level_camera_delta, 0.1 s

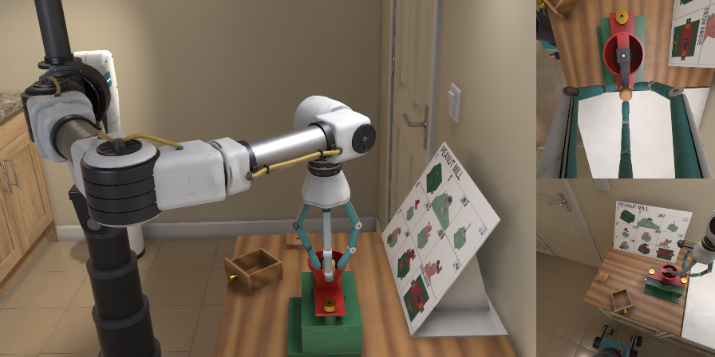R 79 589 929, 2 100 5, 81 1 -58, 36, tips 0 -24 200, 21 12 200, -21 12 200. Camera 779, -2 40 92, 100 6 0

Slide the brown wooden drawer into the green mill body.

R501474499500500500499t500500500i500500500m500500500
